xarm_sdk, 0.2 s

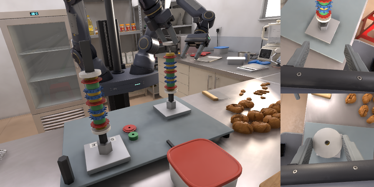R 472 112 1152, -9 52 -85, 98 17 0, 57. L 395 270 1059, 24 -67 -71, -94 -34 0, 67. Base. Camera 1092 -259 1213, -88 32 -36, 37 92 -8
right.set_servo_cartesian([471.9, 112.0, 1152.5, 179.9, -32.0, 100.0])
right.set_gripper_position(438)
left.set_servo_cartesian([394.5, 270.0, 1059.1, -180.0, -45.1, -70.2])
left.set_gripper_position(519)
base.move(0.0, 0.0, 0.0)

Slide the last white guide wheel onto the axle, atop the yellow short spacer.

right.set_servo_cartesian([469.1, 114.0, 1149.9, 179.9, -32.1, 99.8])
right.set_gripper_position(337)
left.set_servo_cartesian([394.7, 269.9, 1059.0, -180.0, -45.0, -70.2])
base.move(0.1, 0.0, 0.0)
